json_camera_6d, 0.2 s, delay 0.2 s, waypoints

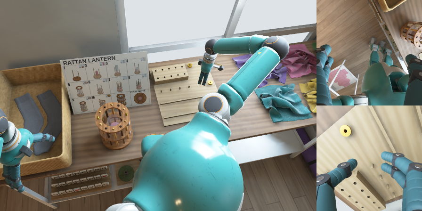R 244 -148 1333, -4 52 85, -30 81 -51, 42, tips 0 -30 146, 12 29 147, -12 29 147. L -341 154 672, -3 52 86, 39 -78 48, 126, tips 0 75 145, 12 -74 147, -12 -74 147. Base. Camera 1162, 4 -52 -85
{"right": {"position": [0.244, -0.148, 1.333], "rotation": [0.954, 0.273, -0.127, -0.299, 0.807, -0.510], "gripper": 0.042, "thumb": [0.000, -0.030, 0.146], "index": [0.012, 0.029, 0.147], "middle": [-0.012, 0.029, 0.147]}, "left": {"position": [-0.341, 0.154, 0.672], "rotation": [-0.919, -0.351, 0.177, 0.392, -0.782, 0.485], "gripper": 0.126, "thumb": [0.000, 0.075, 0.145], "index": [0.012, -0.074, 0.147], "middle": [-0.012, -0.074, 0.147]}, "base": [0.000, 0.000, 0.000]}

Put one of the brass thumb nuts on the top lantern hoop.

{"right": {"position": [0.303, -0.164, 1.381], "rotation": [0.979, 0.187, -0.079, -0.201, 0.833, -0.515], "gripper": 0.043, "thumb": [0.000, -0.031, 0.145], "index": [0.012, 0.030, 0.147], "middle": [-0.012, 0.030, 0.146]}, "left": {"position": [-0.340, 0.154, 0.672], "rotation": [-0.918, -0.354, 0.177, 0.394, -0.780, 0.485], "gripper": 0.126, "thumb": [0.000, 0.075, 0.145], "index": [0.012, -0.074, 0.147], "middle": [-0.012, -0.074, 0.147]}, "base": [0.000, 0.000, 0.000]}
